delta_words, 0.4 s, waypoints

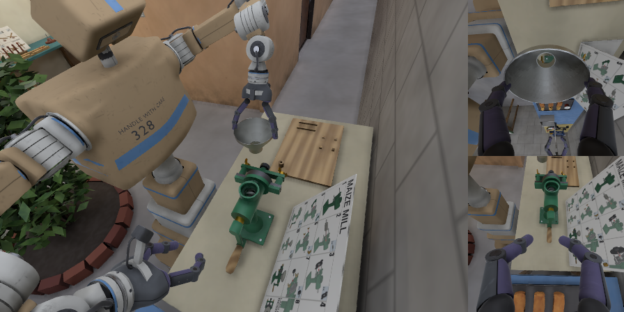R -160 426 160, 29 74 61, 90 1 -44, 43, tips 0 -30 146, 0 30 147. L -3 461 549, -18 93 -33, 89 1 -46, 125, tips 0 73 146, 0 -69 147. Base. Camera 754, -10 72 69, 99 14 0

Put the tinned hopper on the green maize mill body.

R near 1 open 1t500500500i500500500 L left 33 up 42 near 156 ccw 28 close 15t500487504i500519504 B500500500
